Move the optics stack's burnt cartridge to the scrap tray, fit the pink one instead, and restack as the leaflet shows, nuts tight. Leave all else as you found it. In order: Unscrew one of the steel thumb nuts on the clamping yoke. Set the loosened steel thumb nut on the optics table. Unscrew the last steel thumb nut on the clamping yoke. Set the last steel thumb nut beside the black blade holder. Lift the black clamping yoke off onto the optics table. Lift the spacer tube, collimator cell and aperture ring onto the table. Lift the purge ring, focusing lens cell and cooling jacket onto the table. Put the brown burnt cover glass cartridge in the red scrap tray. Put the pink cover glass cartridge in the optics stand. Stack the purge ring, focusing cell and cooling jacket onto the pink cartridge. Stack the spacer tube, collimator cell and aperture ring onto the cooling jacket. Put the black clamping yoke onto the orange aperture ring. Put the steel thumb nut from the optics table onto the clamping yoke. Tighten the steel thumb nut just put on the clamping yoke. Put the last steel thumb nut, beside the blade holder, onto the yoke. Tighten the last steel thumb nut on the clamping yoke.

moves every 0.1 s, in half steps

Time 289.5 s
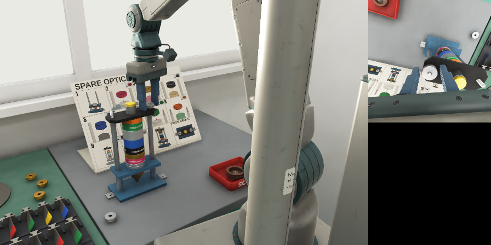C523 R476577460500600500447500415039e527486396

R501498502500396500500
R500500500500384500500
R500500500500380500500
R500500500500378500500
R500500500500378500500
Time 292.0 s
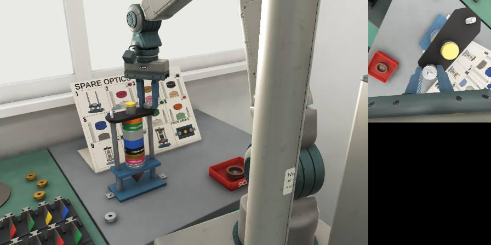C523 R476577460500600500403500526027e532486401

R502498499500504500500
R502498499500532500500
R502498499500566500500
R502500499500596500500
R502500499500612500500
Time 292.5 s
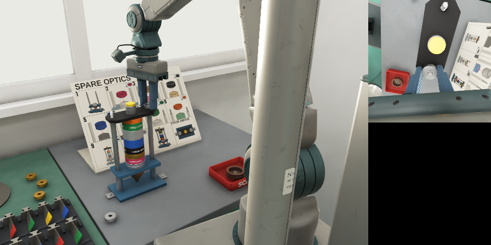C523 R476577460500600500430500571027e532486400

R502500499500620500500
R502500499500622500500
R502500499498622501500
R502500499498622501500
R502500499498622499500
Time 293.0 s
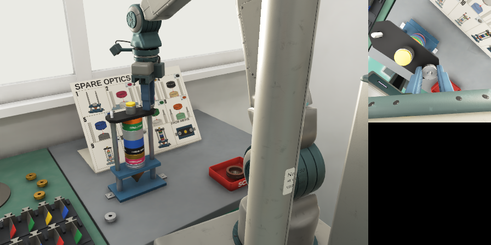C523 R476577460500600501532499595027e531486399

R502500499498622499500
R502500499498622501500
R502500499498622501500
R502500499498622501500
R502500499498622501500
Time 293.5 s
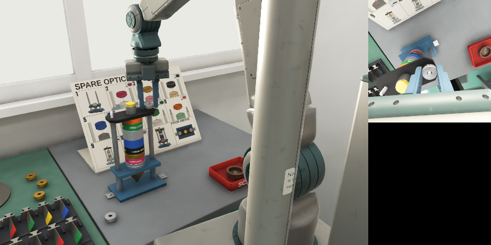C523 R476577461500600501599500513027e529486398

R502500499498622501500
R502500499498622501500
R502500499500622500500
R502500499500620500500
R502500499500610500500
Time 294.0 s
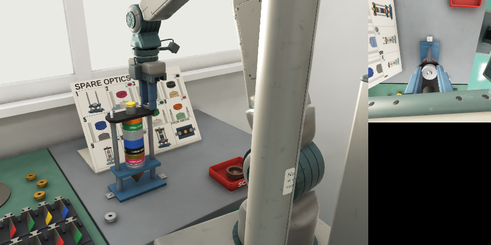C523 R476578460500600500557500418027e528486398

R502500499500596500500
R502500499500592500500
R502498499500594500500
R502498499500590500500
R502498499500584500500
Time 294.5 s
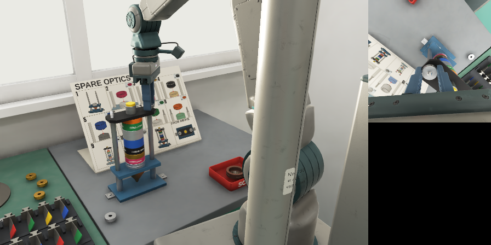C523 R476578460500600500479500402028e528486397

R500500500500556500500
R500500500500524500500
hold
hold
R500500500500502500512
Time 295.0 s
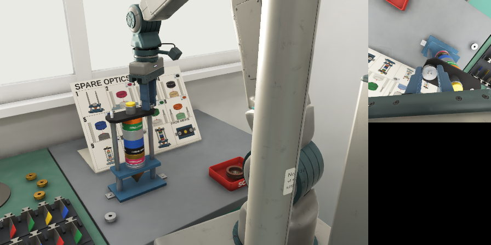C523 R476577460500600500462500407027e527486396

hold
hold
hold
R500498500
R500484500500498500500
R500464500500496500500
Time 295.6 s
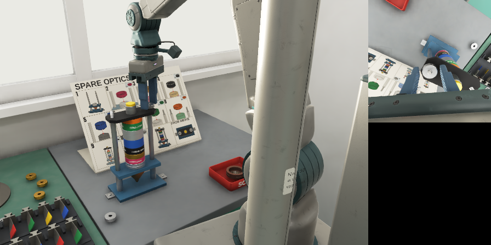C523 R476575460500600500462500407039e528486396

R495436491500480500500
R490418480501460502500
R478432456500432500500
R468462437500408500503
R458502423500392500500
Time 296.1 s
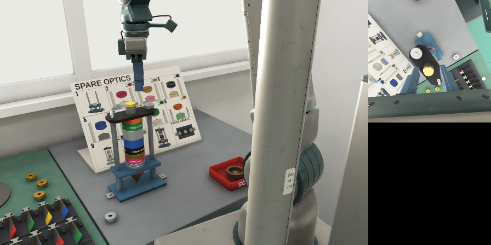C523 R471561450500600501518501402042e532484390

R458530417500388500500
R458550419500386500500
R459560422500386500500
R463566428500386500500
R464572431500386500500
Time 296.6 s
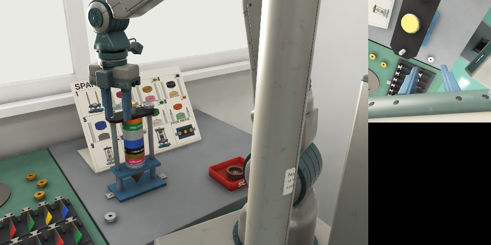C523 R460576430500600501594500467042e531484388

R469580439500388500500
R473586446500388500500
R478590456500386500500
R483596465500386500500e455516539
R489600476500386500500
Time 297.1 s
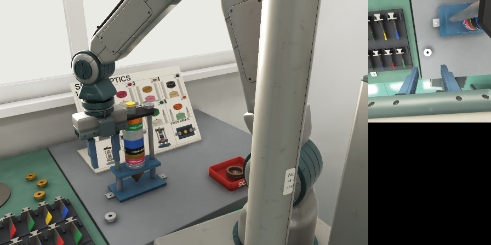C523 R453600417500600501576499565042e521487393

R492602488498388501500
R496602493498392501500
R499600498501400502500
R500580500501424502500
R502554499500452500500
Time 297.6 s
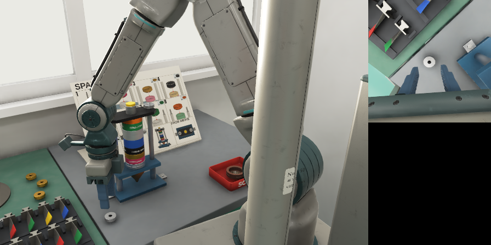C523 R453624416500600500502500600042e507496408

R499526498500478500500
hold
R500500500501500502500
hold
R501500502500500500500
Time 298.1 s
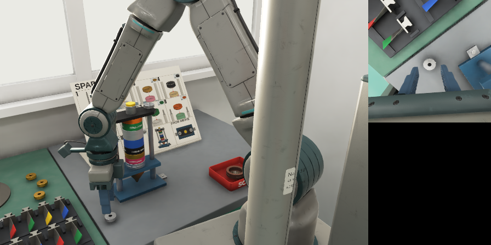C523 R453626416500600500496500600042e505497410

hold
R502516499
R502532499
R500542500
R501542502
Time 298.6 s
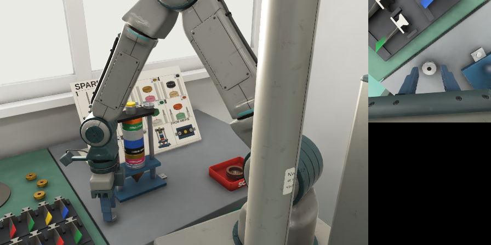C523 R453633416500600500496500600042e501500411

R502528499
R502514499
hold
hold
R500498500500500500460
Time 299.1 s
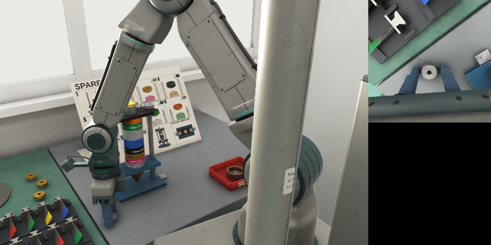C523 R453636416500600500496500600042e498502412

R500498500500500500460
R500500500500500500460
R500500500500500500490
R500500500500500500490
R500500500500500500490
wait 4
R500486500
R500466500500496500500
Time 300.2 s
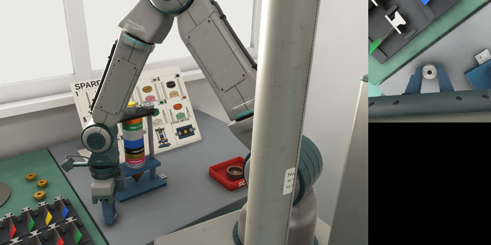C523 R453635416500600500496500600027e499502412

R500438500500482500500
R501416502500464500500
R501402502500436500500
R500396500500412500500
R501396502500398500500
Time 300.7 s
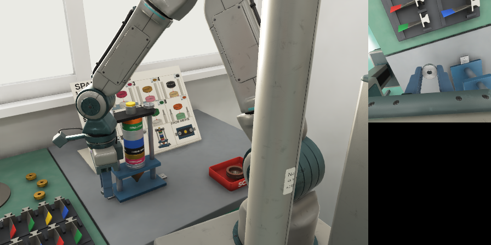C523 R453613416500600500453500588027e515493408

R501396502500392500500
R500396506500390500500
R500396513500388500500
R501400523500388500500
R500406535500388500500
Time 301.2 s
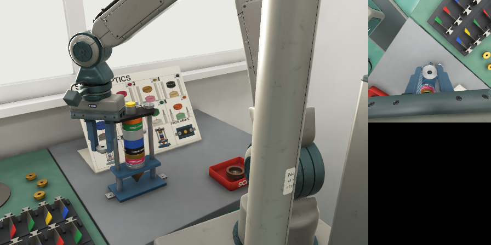C523 R453586419500600500400500508027e529487401

R501420556500388500500
R501436577500390500500
R503458591500396500500
R503476593500406500500
R503490577500430500500
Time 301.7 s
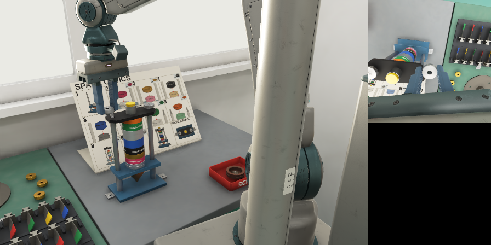C523 R454571438500600500437500423027e534489411

R501496552500454500500e508522552
R499498525501478502500e507514531
hold
R500500500
R499500498502500499500
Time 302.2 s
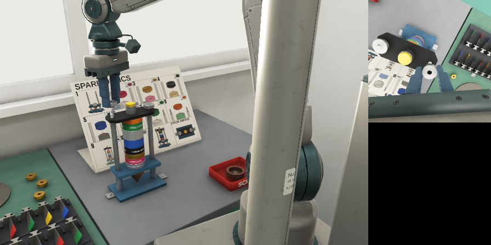C523 R454570446500600500454500411027e535492418

R500500500
hold
hold
R500502500
R500506500e503506516
R500508500498500501500e505510524
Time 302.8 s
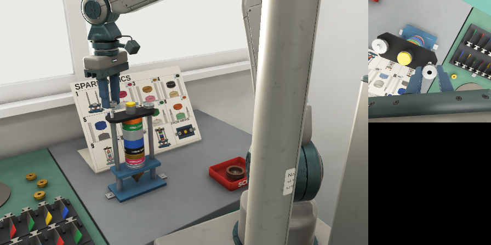C523 R454571445500600501454501411027e535492419

R500510500e505510522
R499510498e503508518
R500510500e503508516
R500510500e503510516
R500510500e503510516
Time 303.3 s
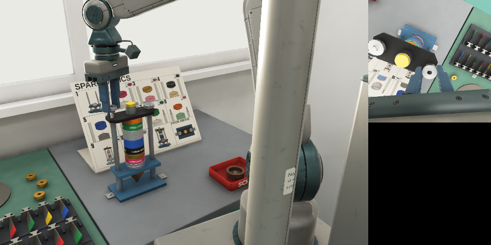C523 R454574445500600500454500411027e537495424

R500510500e502506512
R500510500
R500508500
R500506500
R500504500
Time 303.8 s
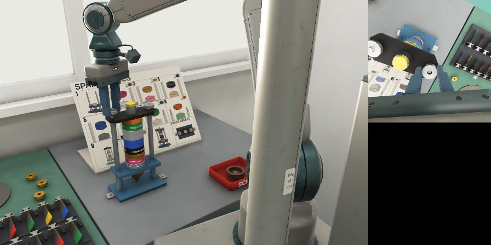C523 R454576445500600500454500411027e537496426

hold
hold
R500502500500526500500
R502502501500556500500
R502504501500588500500
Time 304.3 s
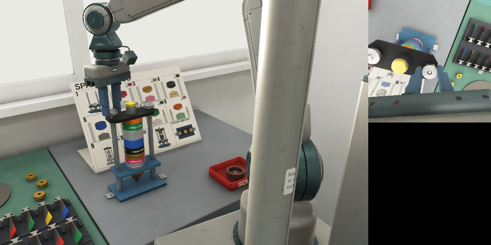C523 R454576445500600500438500421027e536495423

R502504501499610498500
R502504501499620498500
R502504501499622498500
R502504501499624498500
R502504501499624498500
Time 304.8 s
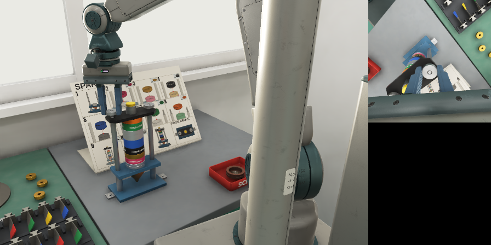C523 R454576445500600500401500515027e531491413

R502504501498622499500
R502504501498622499500
R502504501499624498500
R502504501499624498500
R502504501498622499500
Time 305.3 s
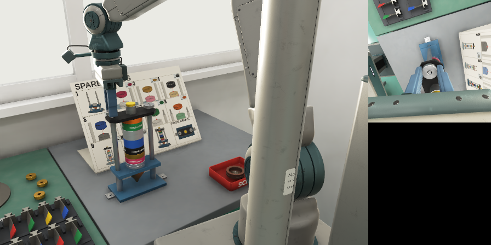C523 R454576445499600501470499595027e528489407

R502504501498622499500
R502504501498622499500
R502504501498624499500
R501504502498624499500
R501504502498622499500
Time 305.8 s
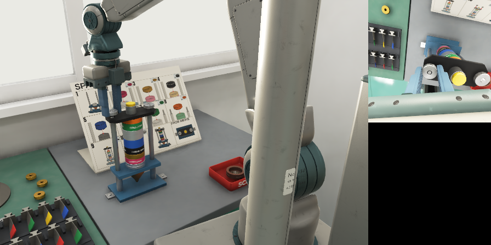C523 R454576445500600501572499569027e526488403

R501504502498622501500
R501506502498624501500
R501506502498624501500e498500499
R501506502498622501500
R501506502500622500500
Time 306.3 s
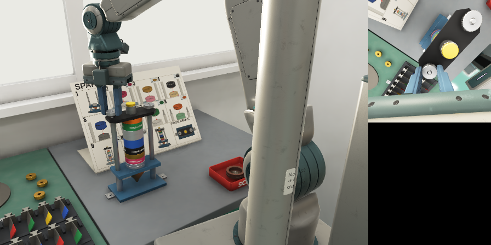C523 R454576445500600500594500466027e524488402

R501506502500624500500
R501506502500624500500
R501506502500622500500
R501506502500622500500
R501506502499620498500
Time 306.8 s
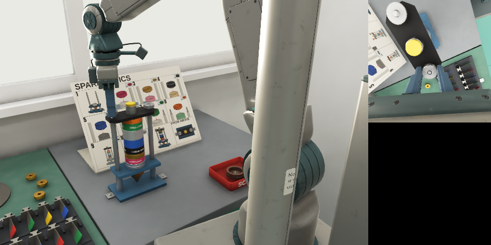C523 R454576445500600500511500401027e523488399

R501506502498600499500
R501506502498574501500
R501506502500542500500
R501506502500516500500
hold
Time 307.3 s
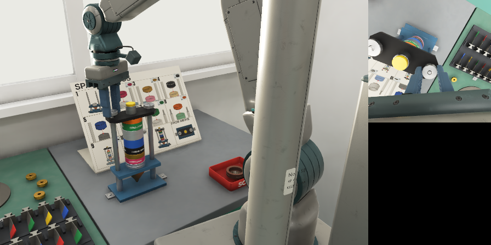C523 R454576445500600500456500410027e522488398

hold
R500500500
hold
hold
hold
R500500500500500500512
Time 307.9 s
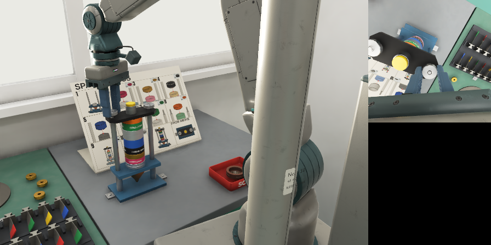C523 R454576445500600500456500410027e522488398

hold
hold
hold
R501500502500486500500
R502502501500452500500
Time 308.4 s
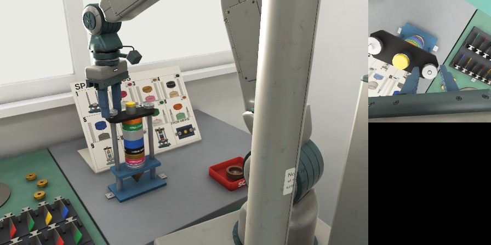C523 R454576445500600500464500407039e522488398

R502502501500418500500
R502500499500394500500
R500500500500382500500
R500500500500378500500
R500500500500378500500
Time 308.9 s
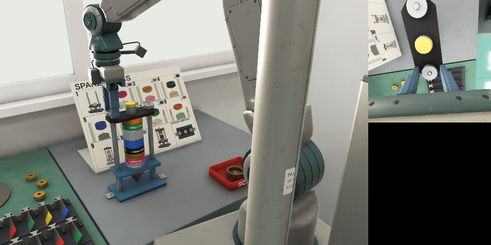C523 R454576445500600500559500419039e523488400

R500500500500380500500
R500500500500380500500
R500500500500378500500
R500500500501378502500
R500500500500378500500
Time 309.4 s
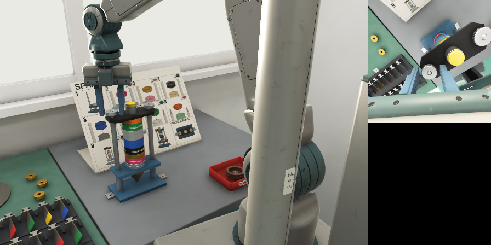C523 R454577445500600500599500517039e524488402

R500500500500378500500
R500500500500378500500
R502500499500378500500
R502500499500378500500
R500500500500380500500e512502517
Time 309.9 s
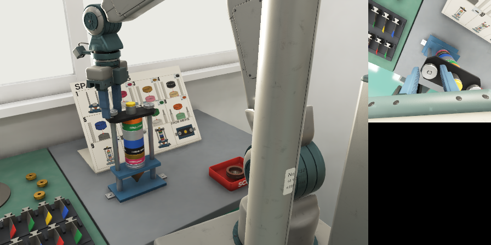C523 R454577445500600500528500596039e526488404

R501500502500380500500
R501500502501378502500
R500500500501378502500
R499498498500378500500
R500498500500378500500
